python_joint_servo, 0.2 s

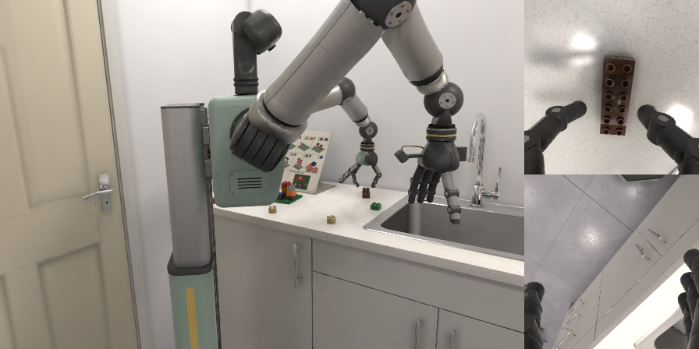R joints -32 144 40 120 -60 33 73, 462 -232 198, 0 0 -100, 0 100 0, 126, tips 0 -75 145, 23 74 147, 0 74 147, -23 74 147. L joints 108 12 124 65 61 33 -9, 568 555 51, -3 1 -100, 95 -32 -3, 48, tips 0 34 145, 23 -102 129, 0 -32 147, -23 -102 129. Torso joints 759. Base. Camera 24 -1033 468, 6 97 -22, 100 -7 -3
right.servo_j([-0.565, 2.520, 0.703, 2.098, -1.039, 0.577, 1.282])
right.gripper.move(0.126)
right.move_thumb(0.000, -0.075, 0.145)
right.move_index(0.023, 0.074, 0.147)
right.move_middle(0.000, 0.074, 0.147)
right.move_ring(-0.023, 0.074, 0.147)
left.servo_j([1.888, 0.214, 2.173, 1.141, 1.064, 0.577, -0.160])
left.gripper.move(0.048)
left.move_thumb(0.000, 0.034, 0.145)
left.move_index(0.023, -0.102, 0.129)
left.move_middle(0.000, -0.032, 0.147)
left.move_ring(-0.023, -0.102, 0.129)
torso.move(0.759)
base.move(0.000, 0.000, 0.000)

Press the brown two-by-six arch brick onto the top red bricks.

right.servo_j([-0.566, 2.520, 0.702, 2.096, -1.039, 0.578, 1.281])
left.servo_j([1.887, 0.213, 2.173, 1.143, 1.062, 0.573, -0.162])
left.gripper.move(0.045)
left.move_thumb(0.000, 0.032, 0.145)
left.move_index(0.023, -0.103, 0.129)
left.move_middle(0.000, -0.030, 0.147)
